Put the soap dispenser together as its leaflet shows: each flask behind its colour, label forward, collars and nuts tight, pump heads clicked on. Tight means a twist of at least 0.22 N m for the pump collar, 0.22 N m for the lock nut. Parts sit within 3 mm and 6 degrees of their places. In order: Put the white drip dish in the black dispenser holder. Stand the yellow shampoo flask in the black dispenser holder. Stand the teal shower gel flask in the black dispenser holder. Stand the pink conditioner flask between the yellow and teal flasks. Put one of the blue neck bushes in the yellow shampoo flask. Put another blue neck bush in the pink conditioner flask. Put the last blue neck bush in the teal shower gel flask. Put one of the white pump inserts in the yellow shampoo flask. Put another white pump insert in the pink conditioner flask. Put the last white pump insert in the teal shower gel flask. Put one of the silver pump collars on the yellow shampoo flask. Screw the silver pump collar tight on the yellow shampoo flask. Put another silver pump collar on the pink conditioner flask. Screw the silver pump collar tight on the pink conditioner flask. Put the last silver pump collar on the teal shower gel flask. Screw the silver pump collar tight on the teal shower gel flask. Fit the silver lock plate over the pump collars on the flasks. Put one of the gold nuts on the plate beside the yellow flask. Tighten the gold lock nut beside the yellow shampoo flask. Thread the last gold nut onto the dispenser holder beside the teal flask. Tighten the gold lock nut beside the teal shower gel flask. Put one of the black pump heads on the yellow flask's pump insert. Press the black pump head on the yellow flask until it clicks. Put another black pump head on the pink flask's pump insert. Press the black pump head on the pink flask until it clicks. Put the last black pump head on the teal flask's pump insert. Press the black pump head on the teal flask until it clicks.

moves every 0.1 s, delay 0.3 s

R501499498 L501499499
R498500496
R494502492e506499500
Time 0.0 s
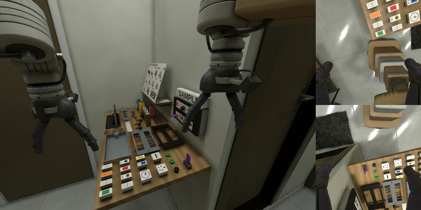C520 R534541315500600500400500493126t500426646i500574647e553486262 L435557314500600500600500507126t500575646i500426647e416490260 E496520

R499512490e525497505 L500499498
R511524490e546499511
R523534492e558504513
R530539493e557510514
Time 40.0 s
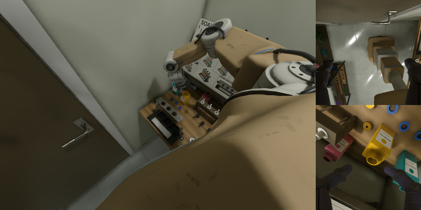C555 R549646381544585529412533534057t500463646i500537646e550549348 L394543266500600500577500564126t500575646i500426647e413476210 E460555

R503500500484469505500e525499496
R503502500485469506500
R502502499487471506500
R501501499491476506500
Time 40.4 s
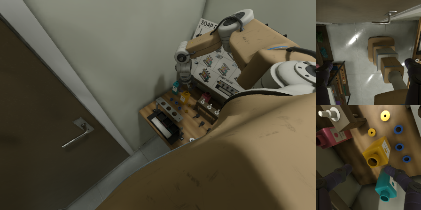C555 R549645381528594519406531484057t500463646i500537646e562543348 L394543266500600500577500564126t500575646i500426647e413476210 E460555

R501500499494483505500
R500499499497492502500
hold
hold
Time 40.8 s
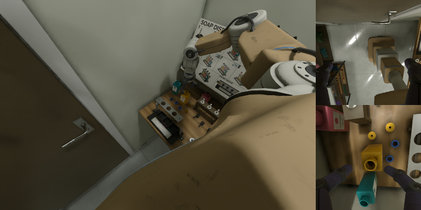C555 R549647381513599510420516443057t500463646i500537646e571542346 L394543266500600500577500564126t500575646i500426647e413476210 E460555

hold
R500499498
R500502498501500500500
R500504498501499500500
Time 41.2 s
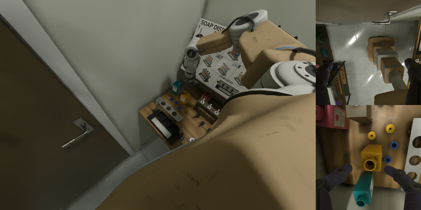C555 R549647381512599509421515441057t500463646i500537646e571543346 L394543266500600500577500564126t500575646i500426647e413476210 E460555

R500504499
R500503499500499500500
R500503499
R500504498500499500500
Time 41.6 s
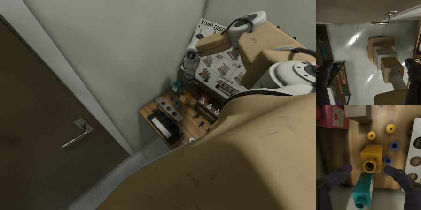C555 R549649382512599510421516440057t500463646i500537646e570544346 L394543266500600500577500564126t500575646i500426647e413476210 E460555

R500504498
R500504498
R500503499500500501500
R500503499
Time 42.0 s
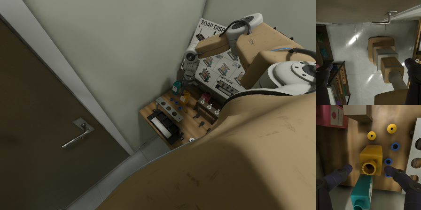C555 R549652382512599509422515439057t500463646i500537646e569545346 L394543266500600500577500564126t500575646i500426647e413476210 E460555

R500504498500499501500
R500504498500499501500
R500504499
R500504499499500501500
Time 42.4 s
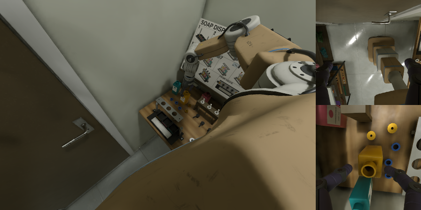C555 R549654382511599509422514439057t500463646i500537646e569546346 L394543266500600500577500564126t500575646i500426647e413476210 E460555

R500503498499500502500
R500503498498500502500
R500504498498500503500
R500504498498500503500
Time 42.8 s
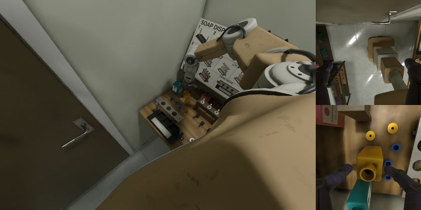C555 R549656382510599508422512438057t500463646i500537646e568548346 L394543266500600500577500564126t500575646i500426647e413476210 E460555

R501503499498500503500
R500504499497500503500
R500504498497500503500
R500503498498500504500
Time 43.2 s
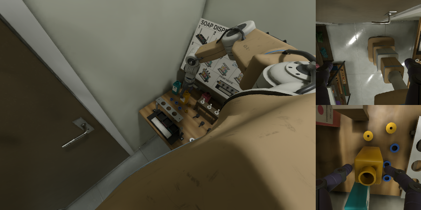C555 R549659382506600505422507438057t500463646i500537646e568549346 L394543266500600500577500564126t500575646i500426647e413476210 E460555

R501502499499500503500
R501500499
hold
hold
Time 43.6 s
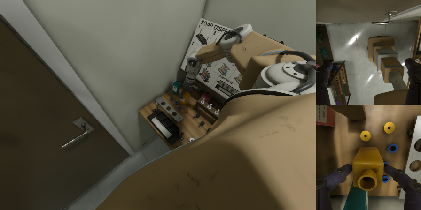C555 R549661382501600501422501438057t500463646i500537646e568551346 L394543266500600500577500564126t500575646i500426647e413476210 E460555

Rt500505500i500495500
hold
Rt500505500i500495500
Rt500505500i500495500
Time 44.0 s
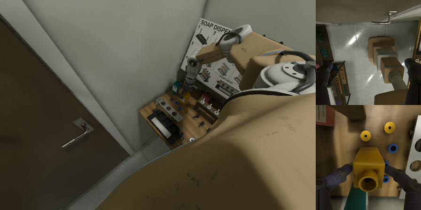C555 R549661382500600501422501438056t500463646i500536647e568552346 L394543266500600500577500564126t500575646i500426647e413476210 E460555

Rt500505500i500495500
Rt500505500i500499500
Rt500506499i500490498
Rt500514496i500478493
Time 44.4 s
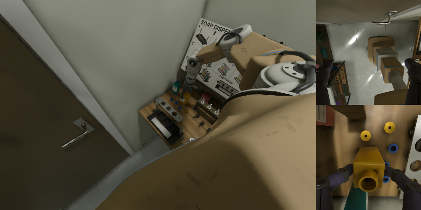C555 R549661382500600501422501438046t500469646i500531647e568552346 L394543266500600500577500564126t500575646i500426647e413476210 E460555

Rt500521492i500466487
hold
R499495498t500522493i500467488
R498487496
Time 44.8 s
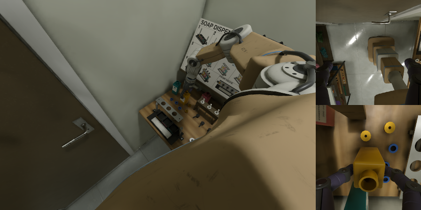C555 R549661382500600501422501438043t500471646i500530646e568552346 L394543266500600500577500564126t500575646i500426647e413476210 E460555

R493480492
R483476484499499500500
R475475477
R468474472
